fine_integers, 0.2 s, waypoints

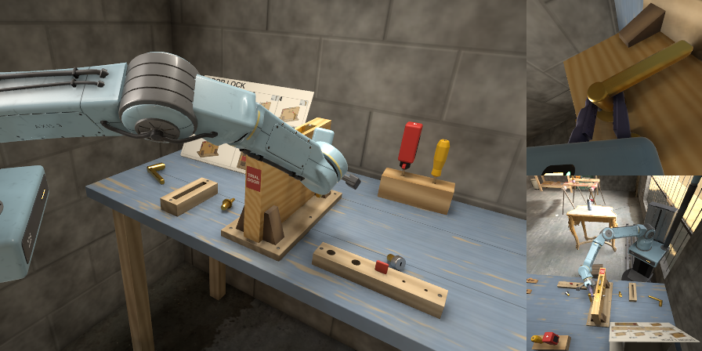R 787 3 159, 45 84 -31, -29 -19 -94, 23. Base. Camera 352 -685 486, 36 83 -42, 92 -38 5
78674,323,15948,-17918,6056,-2248,2254,0,0,0

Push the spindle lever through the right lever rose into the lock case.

78798,192,15947,-17928,6043,-2269,0,11,4,-7
